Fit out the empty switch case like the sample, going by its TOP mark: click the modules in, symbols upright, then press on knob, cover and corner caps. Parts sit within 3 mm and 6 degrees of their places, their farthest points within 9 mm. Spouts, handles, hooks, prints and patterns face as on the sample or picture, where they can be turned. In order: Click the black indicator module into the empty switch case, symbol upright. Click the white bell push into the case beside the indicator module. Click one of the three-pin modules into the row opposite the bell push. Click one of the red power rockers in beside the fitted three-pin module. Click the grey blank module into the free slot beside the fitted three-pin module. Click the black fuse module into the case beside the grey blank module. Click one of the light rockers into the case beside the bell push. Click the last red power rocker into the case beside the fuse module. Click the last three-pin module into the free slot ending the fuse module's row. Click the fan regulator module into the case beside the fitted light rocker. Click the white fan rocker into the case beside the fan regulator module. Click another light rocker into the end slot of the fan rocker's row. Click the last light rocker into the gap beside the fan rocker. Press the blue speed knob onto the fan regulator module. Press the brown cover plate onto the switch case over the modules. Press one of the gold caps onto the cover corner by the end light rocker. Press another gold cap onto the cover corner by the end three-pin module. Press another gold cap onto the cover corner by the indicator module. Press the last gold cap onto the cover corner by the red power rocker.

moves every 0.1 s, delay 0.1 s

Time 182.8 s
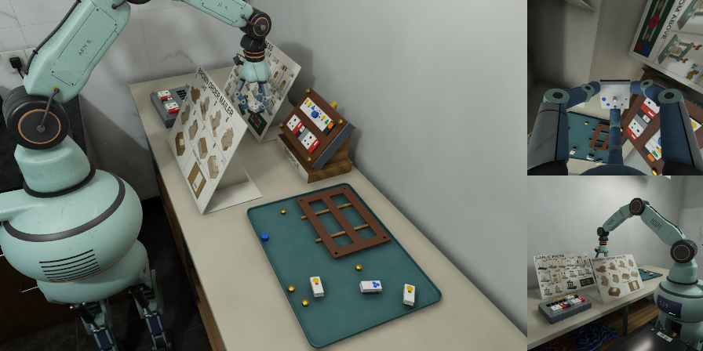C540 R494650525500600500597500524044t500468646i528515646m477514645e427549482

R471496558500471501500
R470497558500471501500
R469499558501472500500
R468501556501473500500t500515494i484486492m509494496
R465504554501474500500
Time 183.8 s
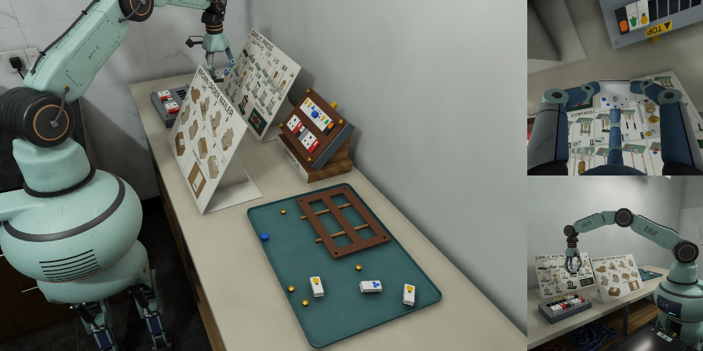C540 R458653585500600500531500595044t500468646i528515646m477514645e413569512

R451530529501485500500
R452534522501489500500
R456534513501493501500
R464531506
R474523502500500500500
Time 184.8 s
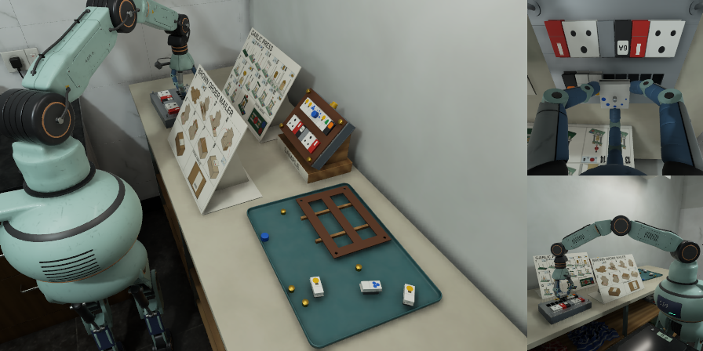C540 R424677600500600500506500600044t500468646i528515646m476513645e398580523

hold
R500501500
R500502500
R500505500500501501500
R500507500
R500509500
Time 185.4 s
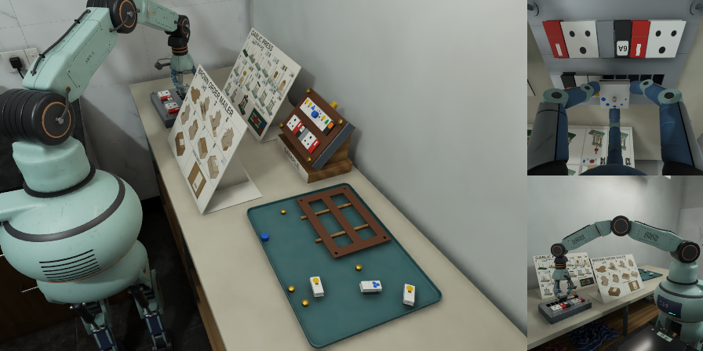C540 R424678600500600500507500600044t500468646i527515646m476513645e398580523

R499509500499500500500
R499507500t501515495i484485492m506495498
R500505500
hold
hold
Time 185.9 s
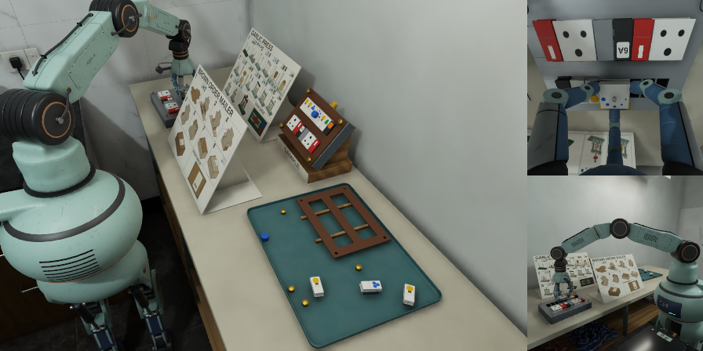C540 R424682600499600499507501600044t500468646i527515646m476513646e398583524

Rt501511496i488490494m505496498
Rt500504499i496496499m502499500
Rt500499500i501500500m499501500
Rt500497500i503501500m497502500
Rt500495500i504502500m495502500
Rt500494500i505504500m492505500
Rt500497500
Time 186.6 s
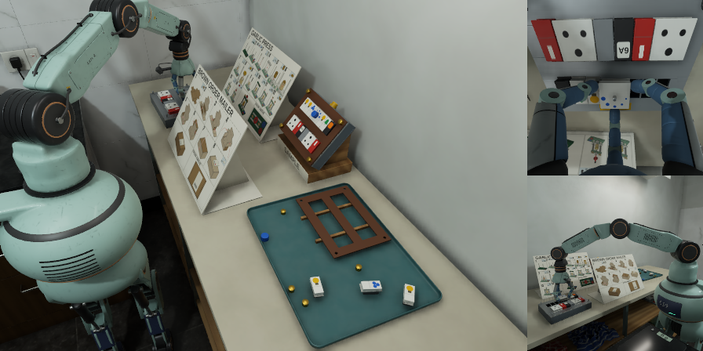C540 R424682600499600499507501600053t500463646i531517646m473515646e399583524

Ri502502500
R500499500m497502500
R500490500
R500482500
R499485500
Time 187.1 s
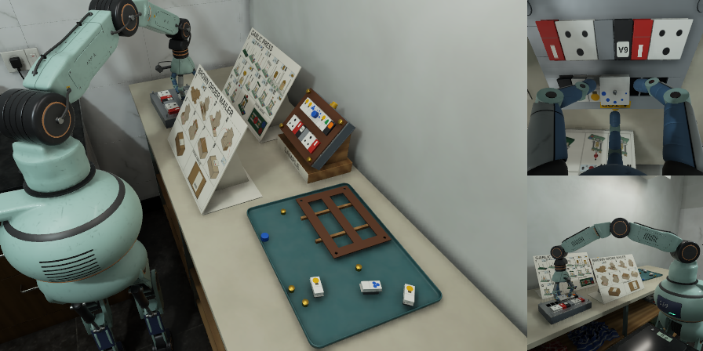C540 R424679600499600499507501600062t500461646i534519646m466519646e398583524

R498495499t500505501i495497501m504498501
R498500499501500500500t500511501i490494501m510495501
R498500500t500511500i490494500
Rt500513500i488494500m511494500
Rt500506500i494497500m506496500
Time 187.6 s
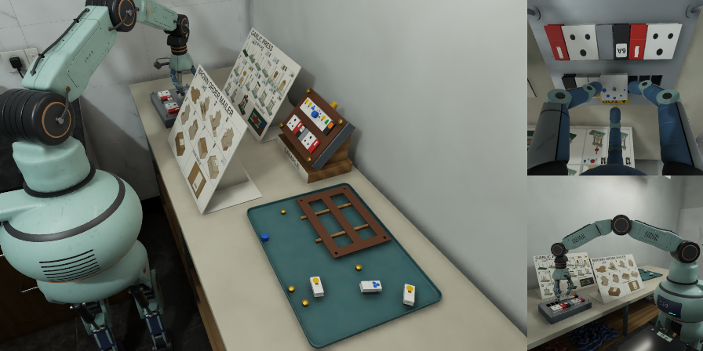C540 R423677600500600501507500600042t500471647i525514647m474515647e398579523

Rt500505500i495497500m505497500
Rt500505500i495497500m505497500
R500500499t500505500m505497500
Rt500509496i488493494m512493494
R500501500t500502499i497498499m502499499
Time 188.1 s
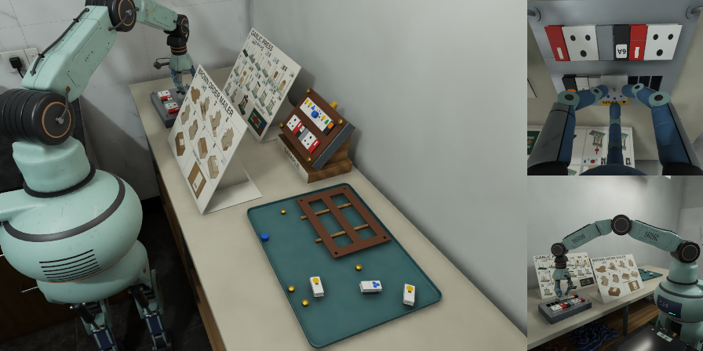C540 R423677599500600500507500600023t500481647i517510647m483510647e398579523

R500504500t500499500i501501500
R500507500t500497502m496502503
R500509500
R500510501
R500509501
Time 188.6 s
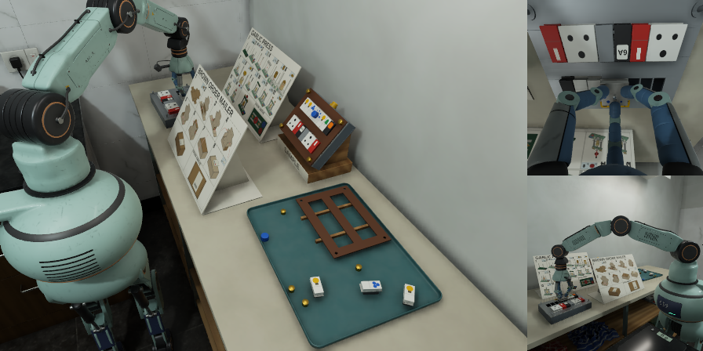C540 R423679599500600500507500600020t500481646i515509646m484509646e398580523

R500510500
R500509500
R500512500i501500501m499502501
R500515500
R500517501
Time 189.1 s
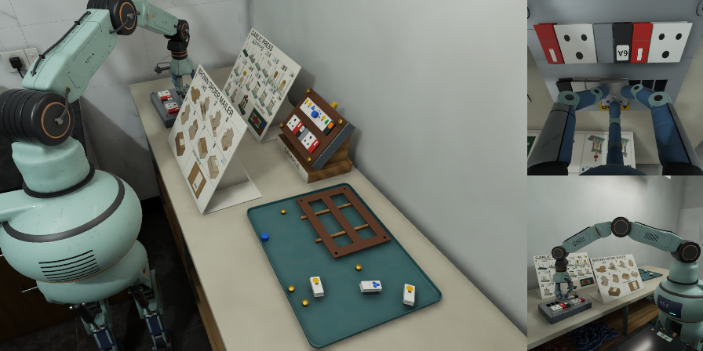C540 R423682599500600501508499600020t500481646i516509646m485509646e398582524

Rt500500501
hold
hold
R500506500m498502501
R502498500
R512486499500502500500t500500501i502500501
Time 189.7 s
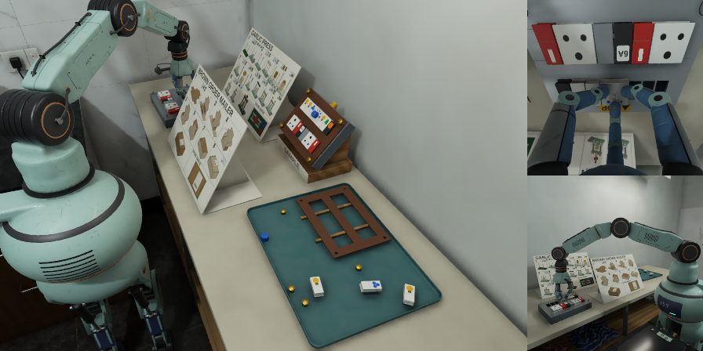C540 R423682599500600500507500600020t500482646i515510646m485509646e398582524

R525474497500504500500t500494501i506503501m494503501
R540473492500508500500t500490500i508505500m492504500
R552479487500511500500
R557483483500513500500t500495499
R557485478500514500500
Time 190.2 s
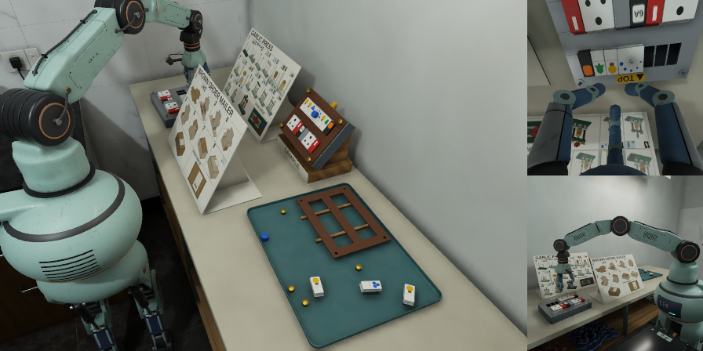C540 R439671596500600500519500598037t500473647i523513647m477513647e406580520

R555487473500515500500
R553487470500515499500
R550488466500513499500
R547489465500511500500
R540491466499509500500
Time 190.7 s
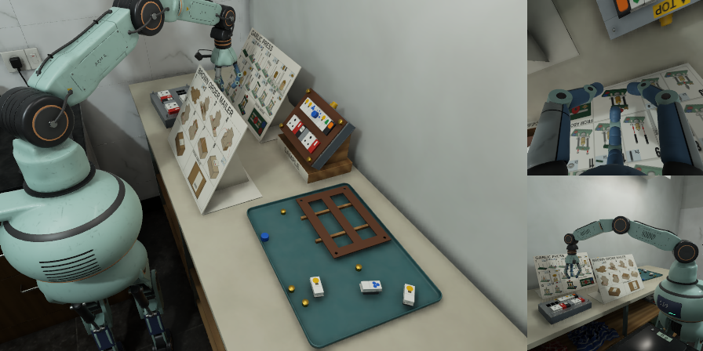C540 R469664581500600501544499590040t500472646i524514647m475514647e420577512

R531493470499506500500
R520495479
R513496486
R506499493
hold
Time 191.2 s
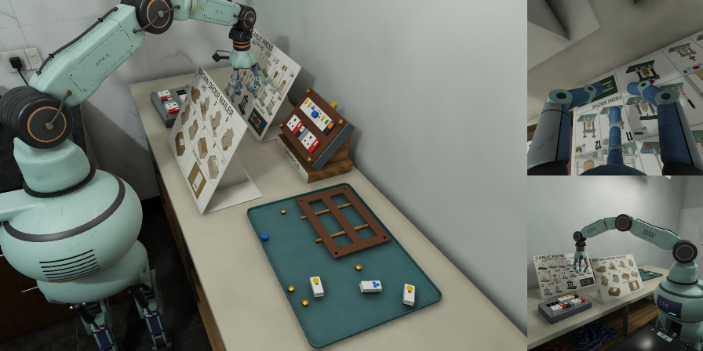C540 R484660567499600500552500585040t500472646i524514647m475514647e427573504

hold
B499500500
B492499500
B480498500
B466497501
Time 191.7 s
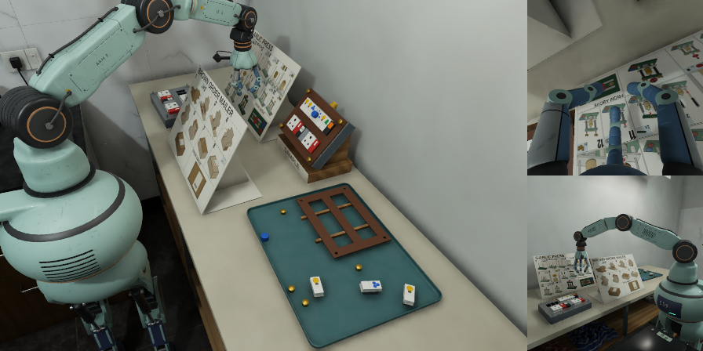C540 R484660566500600500552500585040t500472646i524514647m475514647e428573503

B454496501
B445494500
B440494500
B440494501
B443494501
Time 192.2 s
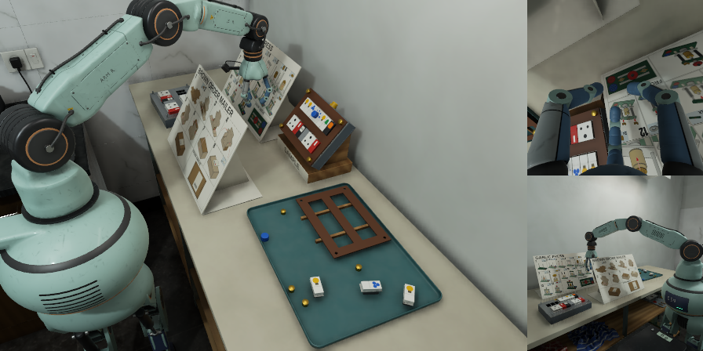C540 R494660542499600500552500586040t500472646i524514647m475514647e438573480

B450495501
B460496501
B473497500
B487499500
hold
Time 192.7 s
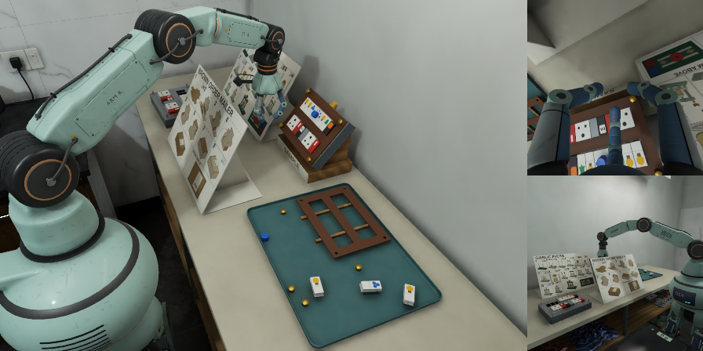C540 R504660519499600501552500586040t500472646i524514647m475514647e448573458

hold
hold
hold
hold
hold
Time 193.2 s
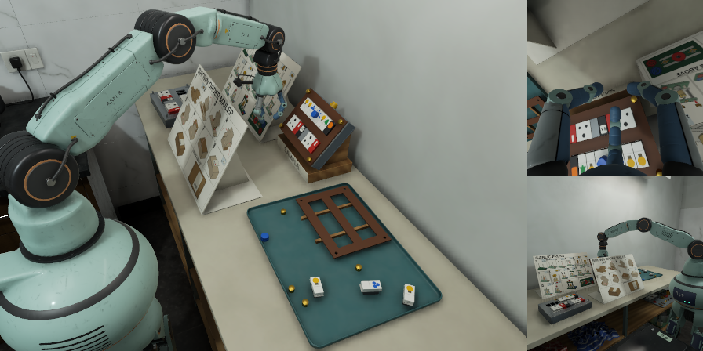C540 R504660520499600500551500586040t500472646i524514647m475514647e448573457

hold
R503501493
R507502483
R513503469
R519505458
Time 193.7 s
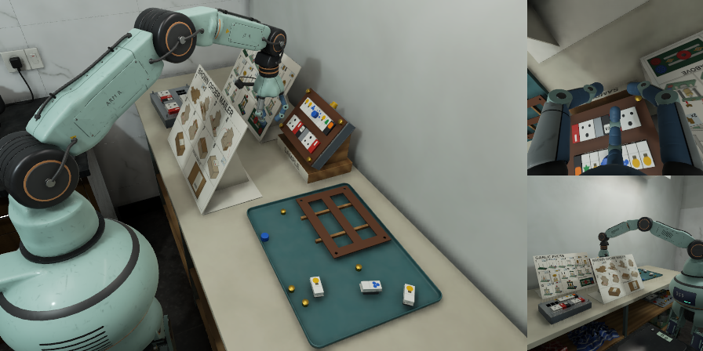C540 R505661516499600500551500586040t500472646i524514647m475514647e448571455

R523506449
R524506444
R525506442
R525507442
R525507442
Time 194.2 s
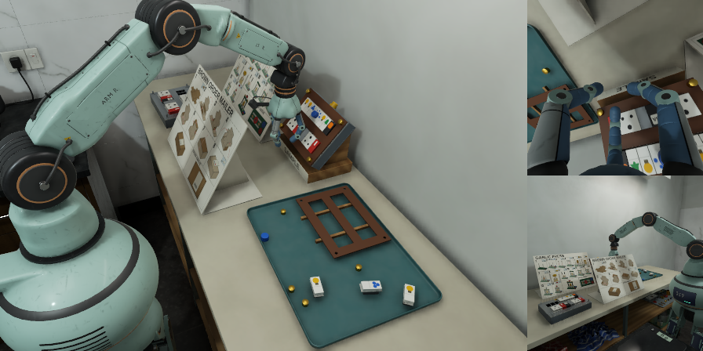C540 R517664488499600501551500586040t500472646i524514647m475514647e454561442

R526506442
R526507442
R526507442
R525507443
R525507442
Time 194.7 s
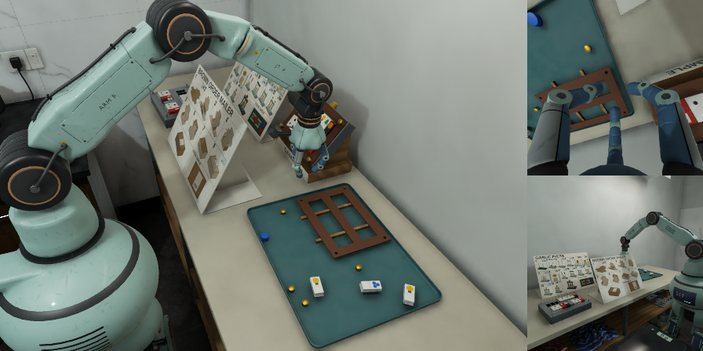C540 R531667457499600501551500586040t500472646i524514647m475514647e462559428

R525507443
R526507443
R526508442
R526508442
R526508441
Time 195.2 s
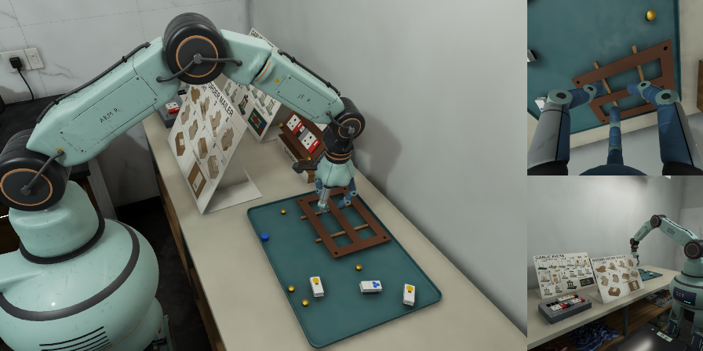C540 R544671425499600500551500586040t500472646i524514647m475514647e471563412

R525508443
R525509444
R525509444
R523509450500500499500
R519509459
